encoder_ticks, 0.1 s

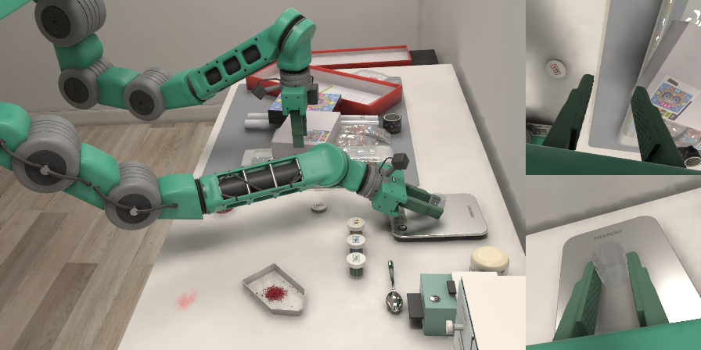R joints -21 44 -12 59 134 39 30, 784 -16 770, 90 0 -43, 0 -100 0, 30. L joints -12 -1 69 50 105 164 113, 501 133 855, 0 0 -100, 6 100 0, 43. Torso joints 316. Camera 623 -1021 1474, -16 84 -52, 99 12 -10
1807,2549,1916,2715,3573,2494,2395,30,1916,2039,2834,2616,3247,3918,3337,43,316

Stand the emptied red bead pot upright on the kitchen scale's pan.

1807,2550,1915,2710,3570,2490,2400,0,1916,2039,2834,2615,3247,3918,3337,43,316
